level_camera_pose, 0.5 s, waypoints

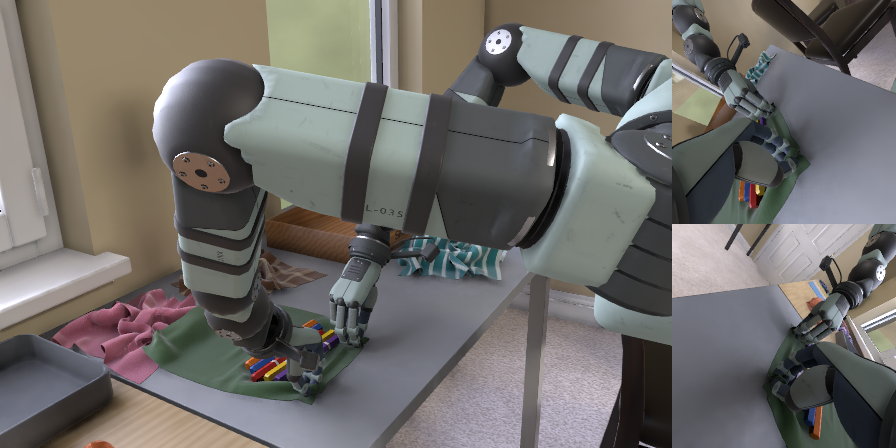R 10 472 837, -6 100 -5, -54 -8 -84, 0, tips 14 38 101, 19 49 104, 6 48 103, -8 34 53. L -59 472 710, 4 100 7, -44 8 -89, 0, tips 13 -36 102, 17 -49 104, 3 -49 104, -10 -48 102. Base. Camera 1223, -1 33 94, 100 4 0
R503618459494600495446492416000t500500500i500500500m500500500r500500500 L485618428504600507456508411000t500500500i500500500m500500500r500500500 B500500500

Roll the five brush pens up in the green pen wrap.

R502619459493600493445490417000t501512495i499492498m499493498r500500497 L486619428505599509456510411000t501487494i499510497m501504499r500501500
